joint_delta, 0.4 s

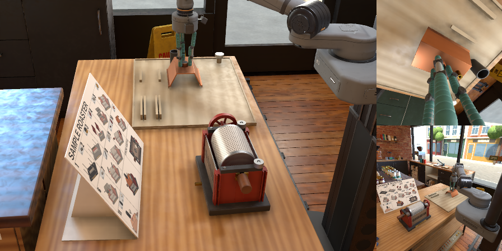R joints 8 38 69 47 -21 75 -138, 563 -386 93, 0 1 -100, 94 -35 0, 30. Torso joints 874. Base. Camera 741 1293 877, -10 -83 -54, -99 11 2

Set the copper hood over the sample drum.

R474526461536499502499491 B500500500
